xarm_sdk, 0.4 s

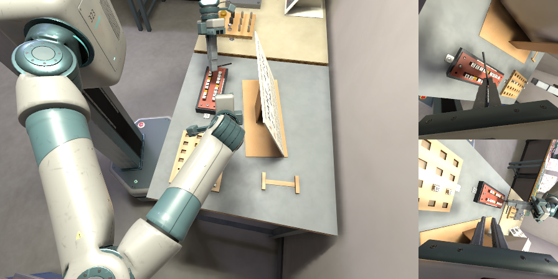R 464 -179 950, 9 76 -64, 0 65 76, 17. L 433 34 908, 0 -57 -82, 45 -73 51, 4. Base. Camera 416 -599 1540, -2 45 -89, 100 -6 -5
right.set_servo_cartesian([463.6, -179.4, 950.2, 130.2, 3.3, 176.0])
right.set_gripper_position(114)
left.set_servo_cartesian([433.0, 33.7, 908.4, 148.4, 14.7, 22.7])
left.set_gripper_position(28)
base.move(0.0, 0.0, 0.0)

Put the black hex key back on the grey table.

right.set_servo_cartesian([463.1, -245.1, 953.8, 130.2, 3.3, 176.1])
left.set_servo_cartesian([436.8, 51.5, 907.4, 160.7, 18.5, 42.8])
left.set_gripper_position(0)
base.move(0.0, 0.1, 0.0)
